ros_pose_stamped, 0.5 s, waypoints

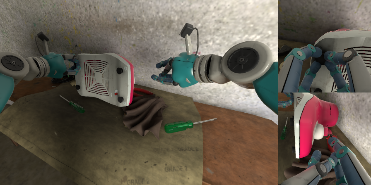R 519 152 170, 38 86 -34, 55 -51 -66, 0, tips 0 20 114, 18 0 130, 0 25 131, -18 0 131. L 504 479 147, 97 6 -24, 23 -58 78, 12, tips 0 8 120, 15 0 122, 0 -17 122, -9 0 120. Head 26 31. Camera 156 39 326, 77 37 -52, 44 -90 0
right_pose: {position: {x: 0.5194, y: 0.1520, z: 0.1700}, orientation: {x: -0.804, y: -0.152, z: -0.328, w: 0.473}}
right_gripper: {position: 0.0000}
right_thumb: {thumb_x: 0.0000, thumb_y: 0.0195, thumb_z: 0.1138}
right_index: {index_x: 0.0179, index_y: 0.0000, index_z: 0.1304}
right_middle: {middle_x: 0.0000, middle_y: 0.0251, middle_z: 0.1315}
right_ring: {ring_x: -0.0179, ring_y: 0.0000, ring_z: 0.1305}
left_pose: {position: {x: 0.5036, y: 0.4793, z: 0.1471}, orientation: {x: 0.691, y: 0.377, z: 0.559, w: 0.260}}
left_gripper: {position: 0.0122}
left_thumb: {thumb_x: 0.0000, thumb_y: 0.0082, thumb_z: 0.1200}
left_index: {index_x: 0.0153, index_y: 0.0000, index_z: 0.1222}
left_middle: {middle_x: 0.0000, middle_y: -0.0174, middle_z: 0.1218}
left_ring: {ring_x: -0.0091, ring_y: 0.0000, ring_z: 0.1204}
head: {pan: 0.454, tilt: 0.550}

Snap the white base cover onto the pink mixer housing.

right_pose: {position: {x: 0.5300, y: 0.1910, z: 0.1567}, orientation: {x: -0.802, y: -0.164, z: -0.318, w: 0.478}}
right_thumb: {thumb_x: 0.0000, thumb_y: 0.0216, thumb_z: 0.1117}
right_index: {index_x: 0.0182, index_y: 0.0000, index_z: 0.1301}
right_middle: {middle_x: 0.0000, middle_y: 0.0216, middle_z: 0.1308}
right_ring: {ring_x: -0.0177, ring_y: 0.0000, ring_z: 0.1305}
left_pose: {position: {x: 0.4985, y: 0.4783, z: 0.1438}, orientation: {x: 0.692, y: 0.379, z: 0.553, w: 0.267}}
left_gripper: {position: 0.0000}
left_thumb: {thumb_x: 0.0000, thumb_y: -0.0172, thumb_z: 0.0979}
left_index: {index_x: -0.0261, index_y: 0.0000, index_z: 0.0841}
left_middle: {middle_x: 0.0000, middle_y: 0.0248, middle_z: 0.0842}
left_ring: {ring_x: 0.0280, ring_y: 0.0000, ring_z: 0.0832}
